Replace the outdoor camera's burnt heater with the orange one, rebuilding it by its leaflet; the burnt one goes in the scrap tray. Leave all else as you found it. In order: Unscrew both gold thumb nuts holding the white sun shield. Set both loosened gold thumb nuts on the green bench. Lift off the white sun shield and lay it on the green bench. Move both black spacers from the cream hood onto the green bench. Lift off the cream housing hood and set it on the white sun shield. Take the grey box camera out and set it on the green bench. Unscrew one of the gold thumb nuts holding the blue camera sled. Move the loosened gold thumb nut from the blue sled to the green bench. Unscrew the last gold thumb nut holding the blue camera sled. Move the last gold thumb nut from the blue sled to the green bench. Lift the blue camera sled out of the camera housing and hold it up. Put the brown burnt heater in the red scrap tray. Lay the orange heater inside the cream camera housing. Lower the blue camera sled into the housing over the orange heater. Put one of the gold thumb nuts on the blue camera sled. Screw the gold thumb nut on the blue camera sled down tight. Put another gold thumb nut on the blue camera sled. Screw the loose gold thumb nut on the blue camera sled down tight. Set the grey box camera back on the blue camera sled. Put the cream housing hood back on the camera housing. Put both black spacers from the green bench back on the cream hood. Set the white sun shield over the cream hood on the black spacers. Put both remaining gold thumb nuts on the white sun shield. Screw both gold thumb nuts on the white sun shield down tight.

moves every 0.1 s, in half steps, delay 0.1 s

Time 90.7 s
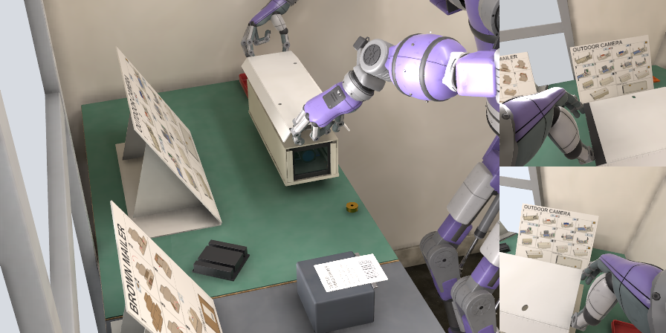C532 R497703701508591459401503488066t513506624i523587626m507587626r490540566e575658774 L520703602490591541593495535066t513493624i524412626m506413626r490460566e599645536

Rt509499500 Lt512501500
Lt513501500
Rt510499500
R497498493 L494496507
R475498492 L472496506t513500500
R449498490 L443498505t513500500i500500499
R423498488 L417498503500500500500t513500500
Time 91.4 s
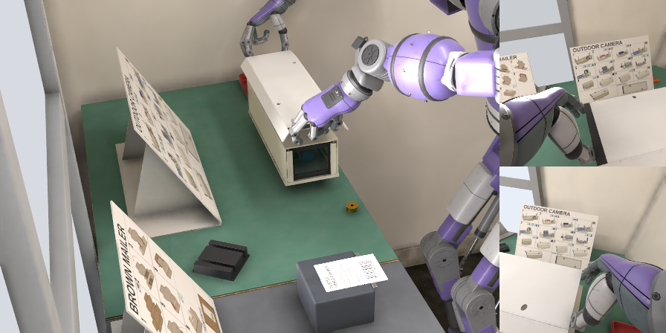C532 R492703701508591459401503488066t515506624i524587626m507587626r490540566e571659772 L514703601490591541594495535066t514494624i524413625m506413626r490460566e596645538

R407498486t510499501 L403498502e436492536
R402498487500502502500 L397496502t513500500e432488543
R400500487 L397498502
R406516488 L403514504i500500501
R421538487t505499500i501499500 L417536505
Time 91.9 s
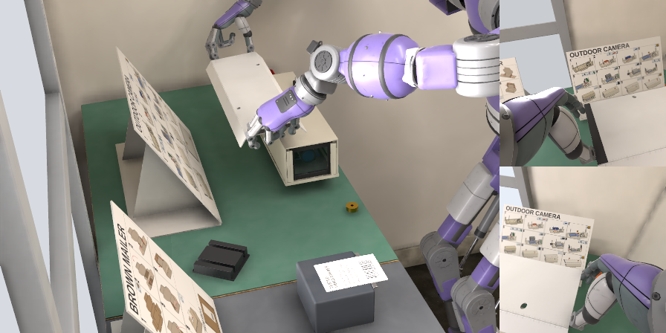C532 R469704700508591459401503489067t516506625i524587626m507587626r490540566e554663760 L492704600491591540594495534066t516494624i524413625m506413626r490460566e580645548

R449564488t500506500i500497500m500497499r500500499 L445562505i500500501
R478582491t498512500i500494500m500494499r500500497e483526477 L474578506t510500501e473540520
R497588493t499514499i500492500m500493499e495526488 L494588507e482542514
R504590493t501509499i501494500m500497500r500500497e498530491 L500590508e487546513
R506588493t501501499i501498500m500501500r500500497e498534489 L503586507t504500500i500498500m500501500e489548512
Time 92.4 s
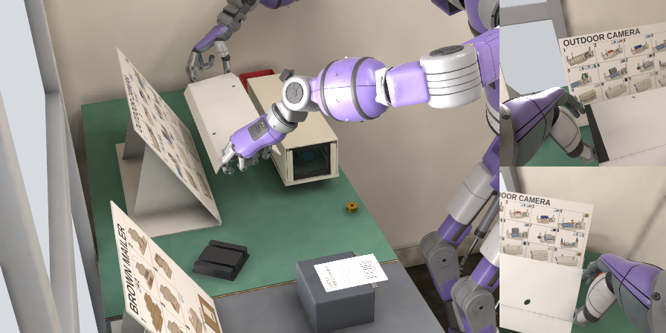C532 R461722700507591459401503489050t514517624i522584625m506581625r490541563e549670754 L483722600490591540594495534067t518494625i523413626m506413626r490460566e573655553

R506584493t501495500i502500500m500503500e499534487 L503582507t499494500i500501500m500503500r500500499e491548512
R506564493t501494500i502501500m500504500r500500497e498526489 L506562508t498488499i500504500m500506499r500500497e496538509
R507550496500496502500t501494501i502501500r500501498 L512548509501498502500t500486499i500506500m500507499e499532504
R509540498t501495500i502502500r500501500 L514538510501498502500t501489499i501508500m500504499r500500497
R509536498m500502500r500500502 L514534510t502497500i501504500m500499500r500500497
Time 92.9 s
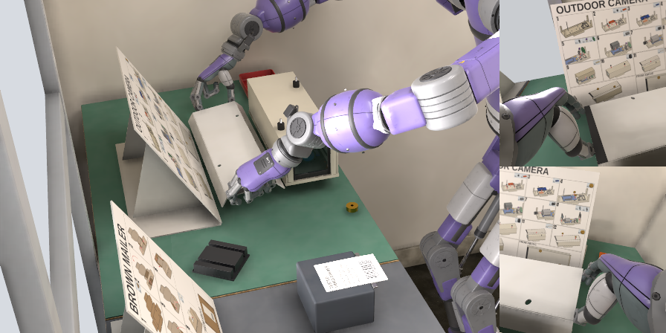C532 R462740700507591459401503488057t513513624i522584625m507585625r490541559e549676751 L485740601489591540593495535051t514483624i522415626m506419625r490460563e572665554

R507528496t502496500 L510526509500498500500t502503500i502501499m500497500
R503516495r500500502 L505516505t501506501i502499500m500496501r500500497
R501510496500498500500r500500502 L501514504t501507500i501498500r500499498
R499508496m500500501 L501514504t502507500i501498500m500498500
R499504496r500500502 Lt502505500m500498500r500499501
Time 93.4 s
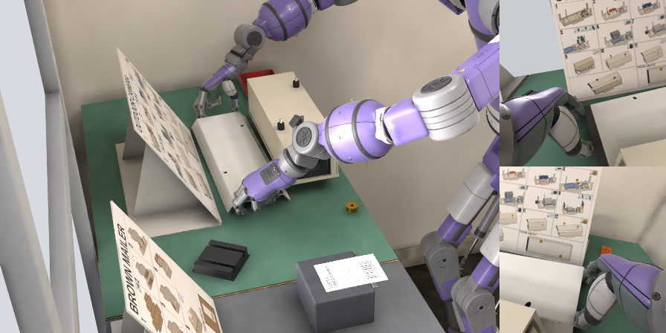C532 R463746700508591459401502487062t511509624i523586625m507586625r490541562e549679751 L486746601489591540593495537056t513486624i523416626m506416625r490459559e573669555

Lt502504500r500500502
Rm500501500 Li501499500r500501503
R499502494t503499500 Lt502503500
Li501498500r500500502
hold
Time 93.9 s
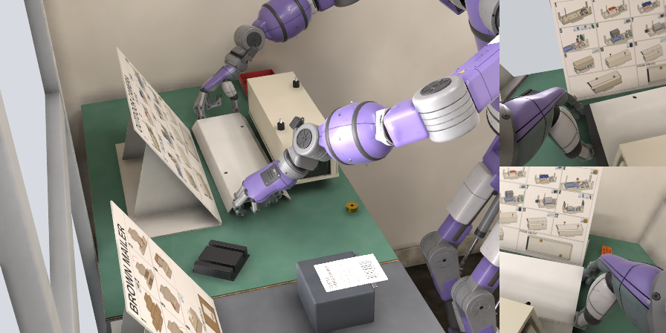C532 R463746700507591459401502487061t512509624i523585625m507585625r490541564e549679750 L487746601488591540593496537060t513490624i523415625m507416625r490459563e573669555

Ri501501500r500499501 L500502502r500500501
R501502496t503498501i501502500m500502501 L500504500t502503500i501498500m500497500r500500501
R500502500t503495501i501504500m500504501r500499502 L500504498t502506500i501496500m500495500r500501502
R499502506t503494500i500505500m500505501 L502504492t502507500i501495500m500494500r500501503
R497500512t503503500i500497500m499497501 L502500484t502496500i500504500m499503501
R493486523t503510500i500489500m499491501 L504486474t502488500i500511500m499509501
R491464531504500499500t502512500i500488500m499488500 L505466468496502499500t501487500i500512500m499512501
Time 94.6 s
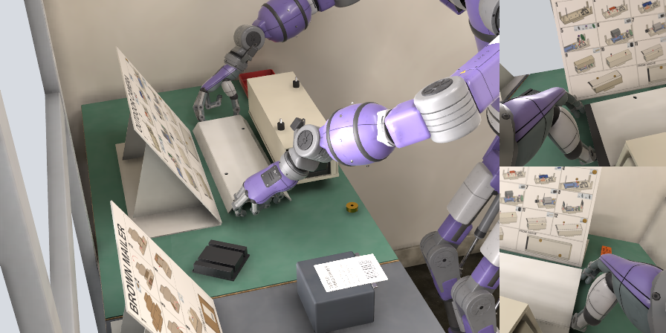C532 R462746701507591459401502487064t514507624i523587625m507585625r490540566e549679751 L487746599489591540593496536062t514492624i524414625m507415625r490460566e574668553

R495424521510498502500t501511500i500488500m500488500 L505428481490504498500t500488500i500512500m500512500e506440485
R499392506514496503500t500510500i500488500m500489500 L501398494484506496500t500490500i500512500m500511500e499420494
R500372498516496504500t500510500i500495500m500494500 L499376504481508495500t500492500i500505500m500505500e498412500
R505372495518496504500t500503500i500495500m500496500 L500376508479508495500t500498500i500505500m500504500e499416506
R530382485519496505500t500504500 L508382529475508494500i500501500m500501500e494418517
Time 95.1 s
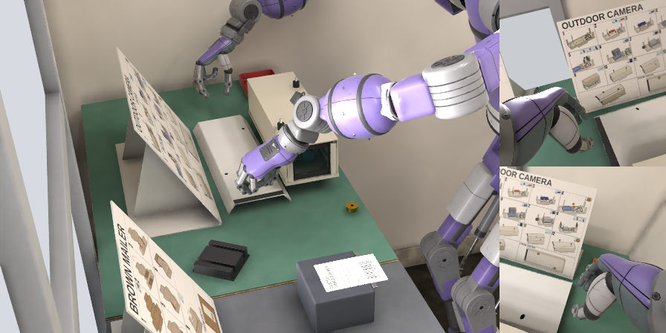C532 R461722705506595468401501485031t515524625i523570626m506569626r490540566e550667756 L488723596492595530594497533029t515475624i524430625m506431625r490460566e575650551

R558396473521494505500t500502499i500497499m500497499 L516392553475510494500t500498499i500503499m500503499r500500499e484424531
R592438458522494503500t500502500i500499500m500499500 L531432587475510494500t500499500i500501500m500501500r500499500e473444543
R613474449520496503500 L539468612479508495500t500498500i500501500m500502500e459456562
R622498445516496502500m500501500 L545494624481508495500t500494499i500503500m500503499r500500498
R624500445516496502500 L542498619481508495500t500499500i500500501m500499500r500501500
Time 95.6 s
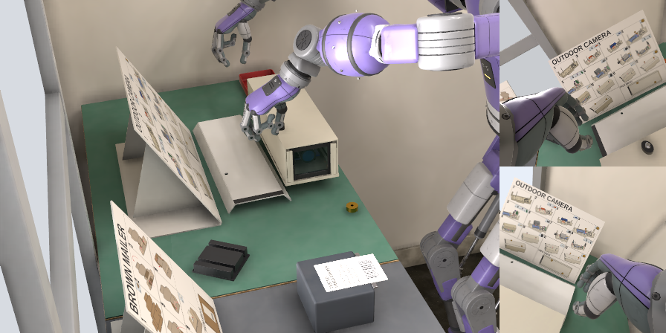C532 R482705697502599486402500481026t515526624i523568626m506567626r490540566e557660763 L495705615498599510597499526025t515474624i524433625m506434625r490459566e567636564

R624500445516496502500 L535508595484506496500i500499500r500500501
R620504446516494502500e497494497 L524520565490502498500t500503501r500500501
R599512454512494501500 L513534534496502499500
R569522467508496500500 L504538511
R537534482 L500534500e495512503
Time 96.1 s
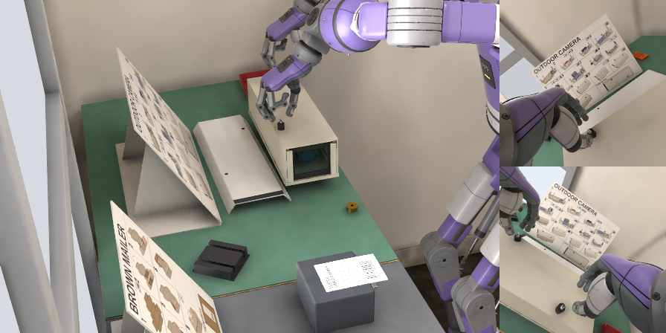C532 R510706685499600499402499478027t515526625i523567626m506567625r490540566e557660763 L501709632500600500597500522026t515474624i524433625m506433625r490460566e560637575

R512540493 L498524500
R502534499500500498500
R500526500t500504500i500497500m500497500 Lt500496500i500502500m500503500
R500512500t500506500i500494500m500495500 Lt500494500i500504500m500505500
R500506500t500506500m500495500 Lt500494500i500504500m500505500
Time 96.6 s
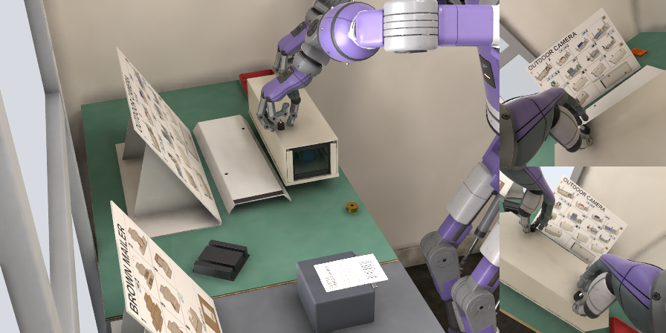C532 R513713684500600500402500478023t515528625i523566626m506566625r490540566e557662763 L501714632500600500598500522023t515472624i524434625m506434625r490460566e560638576

Rt500505500i500494500m500495500 Lt500495500i500504500m500505500
Rt500505500i500494500m500495500 Lt500496500i500504500m500505500
Rt500505500i500494500m500495500 Lt500495500i500504500m500505500
Rt500501500i500498500m500495500 Lt500500499i500505500m500505500
Rt500503499i500497499m500499499 Lt500501500i500505500m500500499
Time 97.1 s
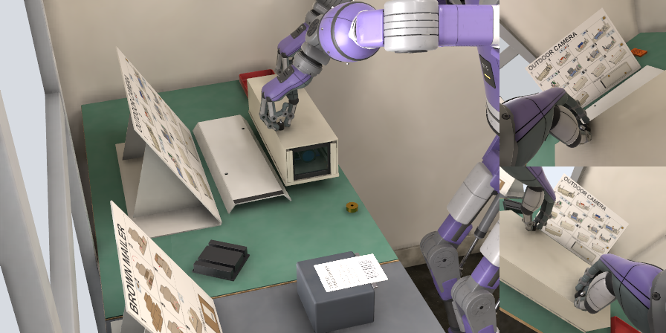C532 R513714684500600500403500478010t515533625i524558626m506558626r490540566e557662763 L501714632500600500598500522011t515467625i524441625m506441626r490460566e560638576

Rt501508497i499496498m500498498r500501499 L500502500i500505500m500500499
Rt501513496i499494498m500497498r500500497 Li500505500
Rt502514496i499494498m500495498 Lt500495499i500501500m500502500
Rr500500497 Lt501491498i499502499m500504499r500500498
Rt502512496i499494498m499495498r500500497 Lt501493498i499501499m500503499r500500497
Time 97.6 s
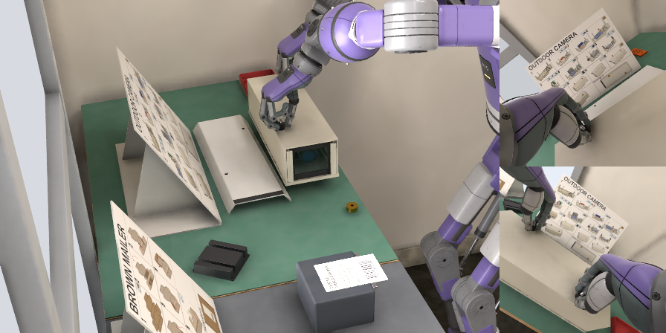C532 R513714684500600500403500478007t514536624i524557626m507558625r490540563e557662763 L501714632500600500598500522009t515467625i524444626m506442625r490460565e560638576

Lt501492498i499503499m500504499r500500497
Rr500500497 Li499504499m500505499r500500497
Lt501491497i499505498m499506498r500500497
Rt503511496r500501497 Lr500500497
Lr500500497
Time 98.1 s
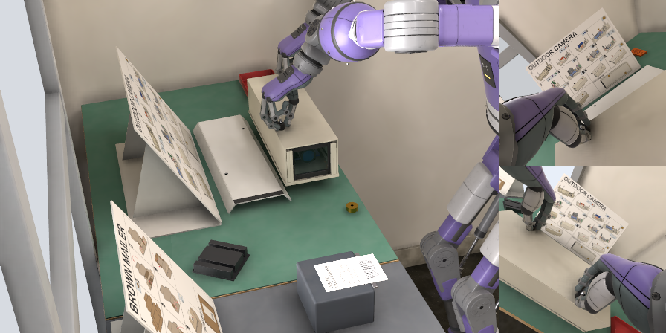C532 R513714684500600500403500478007t514536624i524557626m506557625r490540558e557662763 L501714632500600500598500522008t515466624i524444625m506443626r490460560e560638576

Lm500505498r500499497
Rt503510498i498494498m500497499r500501499
Rt502508498i498495498m500498499 L500498500
R498494500r500501499 L500494500t500491498r500499499
R500486500r500501499 L500486500
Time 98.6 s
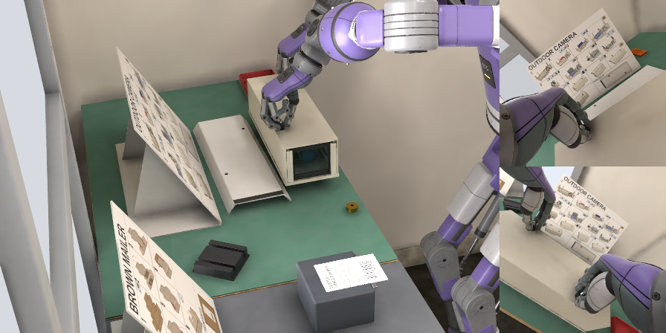C532 R513713684500600500403500478007t515535624i524557625m506557625r490542557e557662763 L501713632500600500598500522008t515466624i524444625m506443626r490459557e560637576

R500476500 L500476500
R500468500t503510497 L500468500
R500464500t502509497 L500464500
R500466500 L500466500
R500480498t502508498 L500480498
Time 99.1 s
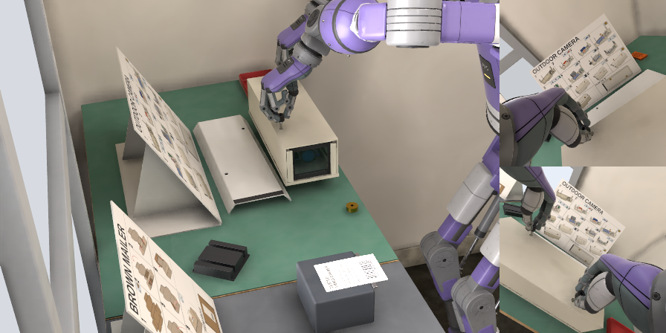C532 R513706684500600500402500478007t515536624i524558626m506558625r490543556e557660763 L501706632500600500598500522008t515466625i524445625m506442626r490458557e561634575

Ri499494498
R500500500
hold
R499500506 L502500499
R496500526 L515500479
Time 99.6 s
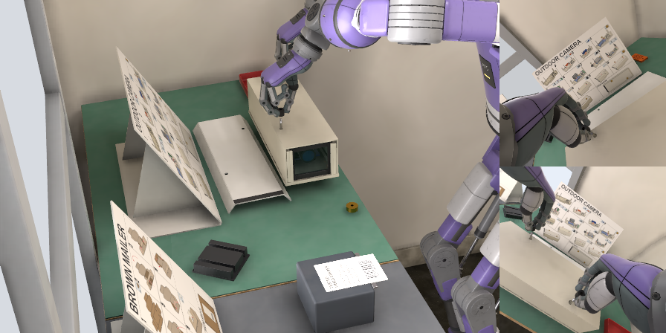C532 R513705684500600500403500478007t515535624i524558626m506558625r490543556e557659763 L501705632500600500598500522008t515466625i524445625m506442626r490458557e562633574

R494500552 L533500456e526488459
R491500582 L555500433e544488434
R488500602 L569498418
R485500614 L576498407i499503499m500506497r500499499e577496411
R485504614t502509497i498493498 L574502405t501489497i499504499e584500415
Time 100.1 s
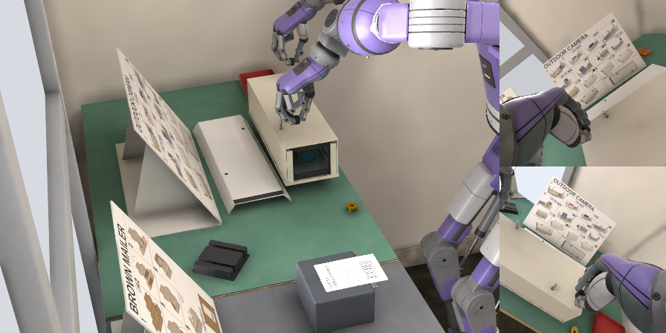C532 R510705702500600500403500478007t515535624i524558626m506558625r490543556e575657774 L513704617500600500598500522008t515466625i524445625m506442626r490458557e575631557

R486514610t503510497m500497499 L574500406t501488497m500507497e593506419
R487530600t503512496i498492497m500496498 L574498406t501487496i499505498
R492568570 L574510406
R494594535 L568522413
R497612512 L553558434e577564454
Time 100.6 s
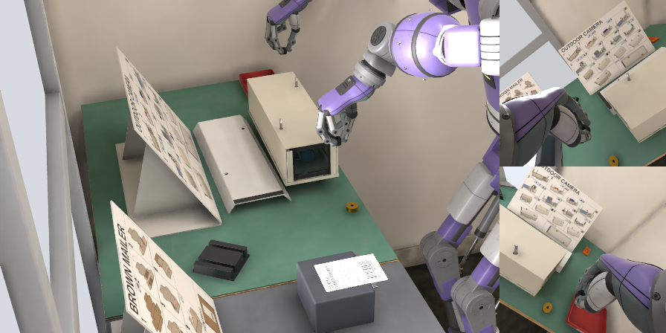C532 R507714726500600500403500478007t515536624i524558626m506557625r490543556e588655778 L533705593500600501598500522007t515466625i524445625m507442626r490457556e602638537

R499614504e486510497 L532592460e539576472
R500604500e471520491 L514614483t501490497e502574492
R500590500 L504618493t501492498i499503499m499506497
R499566498 L500608500t501491497i499504499m499507497
R500550500t502509497m500497499 L500596500t502489497e477558509
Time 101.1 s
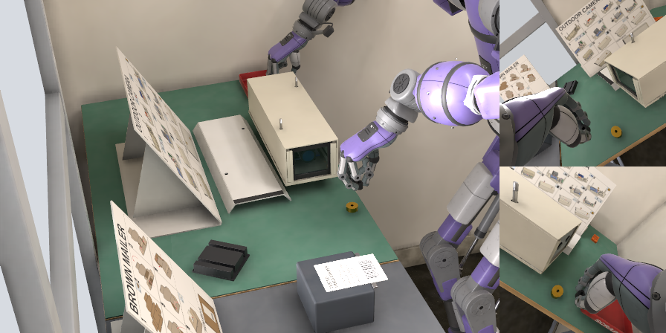C532 R507740727500600500403500478007t515536624i524558626m506558625r490543556e581660776 L539730585501600500598499522008t515466625i524444625m506443625r490457556e604655534

R500530500t502507498i499494498m500498500 L500574500t502488496i499505498m499507496
R502518500t501506499i499495499m500499500 L500552500
R500508500t501502500i500498500 L500532500t501490497i499504499m500506497
Rt500500499i500501500m500500499 L500520500t500494498i499503499m500503499
Rt500499499m500501499 Lt500498500i500502500m500501500
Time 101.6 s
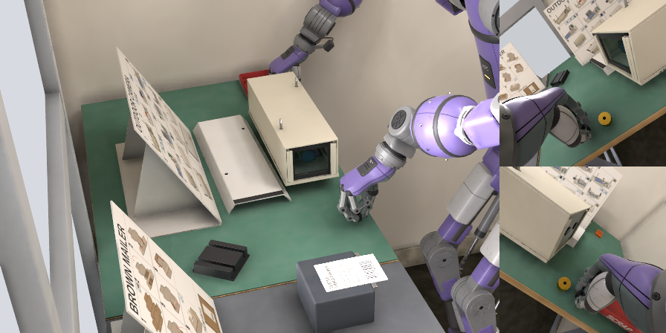C532 R507746727500600500403500478009t514534625i524558626m506558625r490543556e580661776 L539746585500600500598500522007t516466624i524443626m506444625r490457556e601663535

Rt500499500i500502500m500502500 Lt500501500i500500499m500499500
Rt500498500i500503500m500503500 Lt500502500i500499499m500498500
Rt501495500i499507499m500506500r500499502 Lt500502500i499498500m500497500
Rt501494500m500506500r500499505 Lt500502500i500498500m500497500
Ri500505500r500499505 Lt500505500i500493500m500494500r500501502
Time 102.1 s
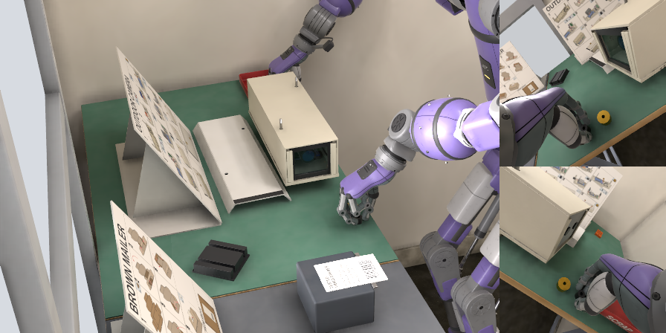C532 R507746727500600500402500478020t515529624i523565625m506564624r490542558e580661776 L539746585500600500598500522012t515469625i524442625m506441625r490457556e601663535

Rr500499506 Li500492500m500493500r500501505
Rr500499505 Lr500501505
Rm501501501r500499504 Lr500501506
Lm501499501r500501505
Rr500500501 Lr500501504
